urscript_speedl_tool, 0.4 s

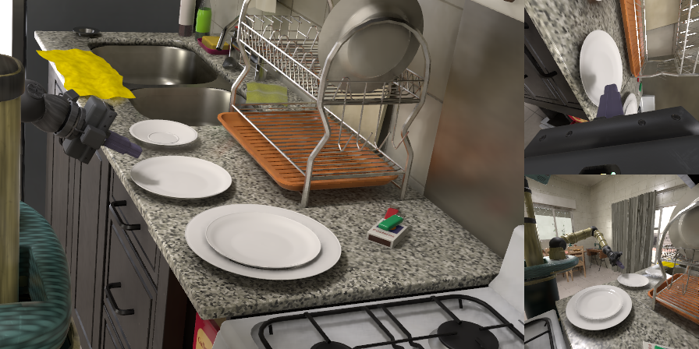R -165 643 1534, 84 45 31, 42 -89 15, 0. Camera 719, 5 40 92, 99 -12 0

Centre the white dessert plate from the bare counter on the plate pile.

speedl(in_tool([0.000, -0.045, -0.016, 0.00, 0.00, 0.00]), a=5)
rq_move(209)
